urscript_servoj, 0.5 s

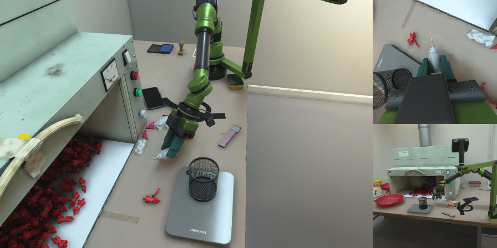R joints -45 52 5 70 -57 44 74, 492 417 73, 59 9 -81, -7 -99 -16, 29. Camera 714 863 615, -41 -63 -66, -83 55 -1
servoj([-0.7776, 0.9047, 0.0919, 1.2156, -0.9912, 0.7592, 1.2963])
rq_move(176)

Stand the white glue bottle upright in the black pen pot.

servoj([-0.7560, 0.6515, 0.1216, 1.6896, -1.0602, 0.4290, 1.2811])
rq_move(183)
